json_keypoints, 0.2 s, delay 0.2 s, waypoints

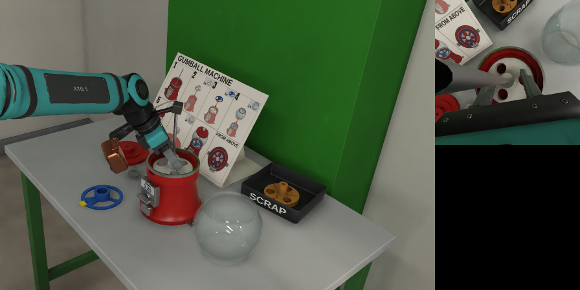R 580 226 150, 54 -10 -84, -19 -98 0, 50. Camera 101 -700 776, 48 73 -48, 86 -50 9
{"arm": {"points": [515.3, 238.2, 250.1, 586.4, 260.2, 149.7, 573.5, 191.6, 149.7]}}

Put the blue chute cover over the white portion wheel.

{"arm": {"points": [478.4, 247.0, 300.0, 549.3, 269.2, 199.5, 536.4, 200.5, 199.5]}}
